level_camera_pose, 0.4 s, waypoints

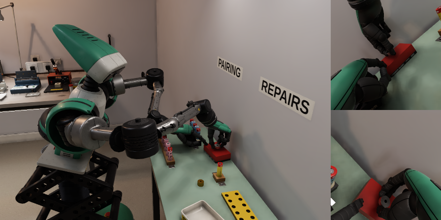R 214 550 921, 0 100 -2, 90 1 43, 19, tips 15 28 125, 24 59 126, 7 65 125, -10 40 66, -21 39 59. L 115 587 962, 41 91 -1, -91 41 -1, 0, tips 33 -78 95, 29 -110 122, 5 -40 64, -10 -38 59, -22 -38 54. Base. Camera 1402, 0 39 92, 100 1 0
R553637480500600498590501543019t500500500i500500500m500500500r500500500l500500500 L529647491541591499409541499000t500500500i500500500m500500500r500500500l500500500 B500500500

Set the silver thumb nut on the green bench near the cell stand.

R553638480500600498589501546002t500510498i499496498m499496499r500500495l501501496 L528648491538592500408538499000i498513503m500499500
